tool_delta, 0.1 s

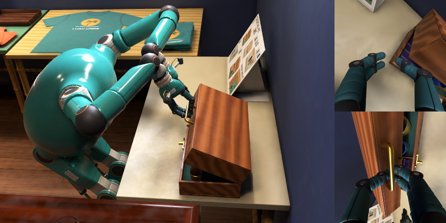R 32 815 1154, 54 84 -7, -83 54 11, 0, tips 0 -4 143, 12 4 145, -12 3 146. L 25 873 1382, 56 83 0, 38 -26 -89, 22, tips 0 20 146, 12 -19 147, -12 -19 147. Base. Camera 1825, -3 57 82, 100 6 0

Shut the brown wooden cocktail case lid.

R501541514497500500501t500509495i500492496m500491496 L476514503496506513500t500499499i500501500m500500500 B500500500
